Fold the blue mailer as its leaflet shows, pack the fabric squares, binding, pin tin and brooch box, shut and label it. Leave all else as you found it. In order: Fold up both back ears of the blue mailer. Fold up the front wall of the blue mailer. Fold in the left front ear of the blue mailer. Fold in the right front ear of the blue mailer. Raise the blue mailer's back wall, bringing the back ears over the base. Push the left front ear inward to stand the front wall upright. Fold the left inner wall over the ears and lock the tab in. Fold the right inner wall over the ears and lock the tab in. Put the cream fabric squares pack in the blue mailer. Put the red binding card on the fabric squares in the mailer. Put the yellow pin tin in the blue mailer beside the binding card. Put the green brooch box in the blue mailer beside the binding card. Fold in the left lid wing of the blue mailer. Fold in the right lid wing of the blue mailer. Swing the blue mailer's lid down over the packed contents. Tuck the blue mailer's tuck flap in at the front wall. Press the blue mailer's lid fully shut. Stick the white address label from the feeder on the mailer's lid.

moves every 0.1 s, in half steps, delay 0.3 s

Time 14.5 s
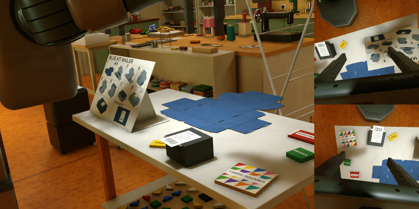C516 R528525509500600500453500588128e554471429 L454526591500600500453500588128e378472624

B523552510
B521547509
B518541508
B515534507
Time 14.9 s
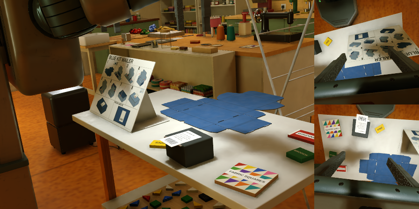C516 R524525542500600500450500587128e552471462 L447526621500600500450500587128e370472652

B512527506
B508520504
B505512502
hold
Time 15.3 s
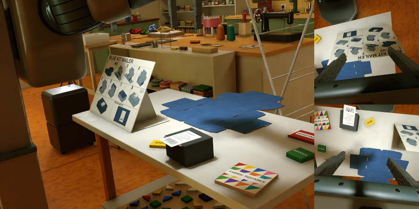C516 R520525564500600499448500585128e551471485 L442526642500600499448500585128e364472670

hold
hold
hold
hold
